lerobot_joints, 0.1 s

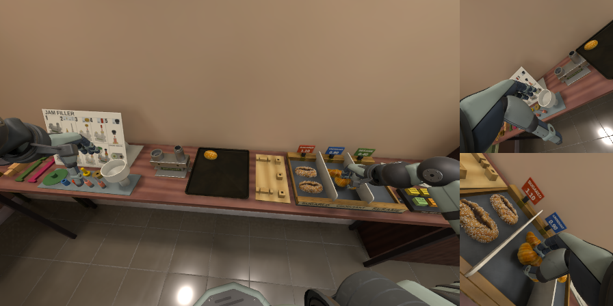R joints 133 107 64 110 73 19 -74, 383 -522 58, 0 0 -100, 95 -30 0, 19, tips 13 22 104, 17 55 105, 3 54 105, -11 49 102. L joints 158 50 56 116 74 -13 -28, 458 250 280, 0 1 -100, -100 0 0, 81, tips 13 10 103, 18 -89 104, 3 -89 105, -11 -90 102. Torso joints 597. Base. Camera 131 -20 582, 68 -16 -71, -23 -97 0
{"right_j1.pos": 132.6, "right_j2.pos": 107.4, "right_j3.pos": 64.4, "right_j4.pos": 110.2, "right_j5.pos": 73.2, "right_j6.pos": 19.2, "right_j7.pos": -73.7, "right_grip.pos": 24, "right_thumb_x.pos": 13.2, "right_thumb_y.pos": 22.3, "right_thumb_z.pos": 104.4, "right_index_x.pos": 17.2, "right_index_y.pos": 54.6, "right_index_z.pos": 105.2, "right_middle_x.pos": 3.4, "right_middle_y.pos": 54.2, "right_middle_z.pos": 105.1, "right_ring_x.pos": -11.0, "right_ring_y.pos": 49.3, "right_ring_z.pos": 102.4, "left_j1.pos": 158.0, "left_j2.pos": 49.7, "left_j3.pos": 56.4, "left_j4.pos": 116.3, "left_j5.pos": 73.6, "left_j6.pos": -13.2, "left_j7.pos": -27.7, "left_grip.pos": 100, "left_thumb_x.pos": 12.6, "left_thumb_y.pos": 10.3, "left_thumb_z.pos": 103.3, "left_index_x.pos": 17.7, "left_index_y.pos": -89.0, "left_index_z.pos": 104.3, "left_middle_x.pos": 3.4, "left_middle_y.pos": -89.5, "left_middle_z.pos": 105.3, "left_ring_x.pos": -10.5, "left_ring_y.pos": -90.1, "left_ring_z.pos": 102.1, "t1.pos": 596.6, "forward.pos": 0.0, "left.pos": 0.0, "turn_left.pos": 0.0}

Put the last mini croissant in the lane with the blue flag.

{"right_j1.pos": 131.1, "right_j2.pos": 108.7, "right_j3.pos": 60.6, "right_j4.pos": 110.1, "right_j5.pos": 67.6, "right_j6.pos": 20.6, "right_j7.pos": -75.9, "right_grip.pos": 21, "right_thumb_x.pos": 13.0, "right_thumb_y.pos": 24.5, "right_thumb_z.pos": 104.0, "right_index_x.pos": 17.2, "right_index_y.pos": 54.3, "right_index_z.pos": 105.8, "right_middle_x.pos": 3.4, "right_middle_y.pos": 53.8, "right_middle_z.pos": 104.5, "right_ring_x.pos": -11.0, "right_ring_y.pos": 48.6, "right_ring_z.pos": 102.2, "left_j1.pos": 158.0, "left_j2.pos": 49.7, "left_j3.pos": 56.4, "left_j4.pos": 116.2, "left_j5.pos": 73.7, "left_j6.pos": -13.3, "left_j7.pos": -27.7, "left_grip.pos": 100, "left_thumb_x.pos": 12.6, "left_thumb_y.pos": 10.3, "left_thumb_z.pos": 103.3, "left_index_x.pos": 17.7, "left_index_y.pos": -89.0, "left_index_z.pos": 104.3, "left_middle_x.pos": 3.4, "left_middle_y.pos": -89.5, "left_middle_z.pos": 105.3, "left_ring_x.pos": -10.5, "left_ring_y.pos": -90.1, "left_ring_z.pos": 102.1, "t1.pos": 596.1, "forward.pos": 0.0, "left.pos": -0.1, "turn_left.pos": 0.0}
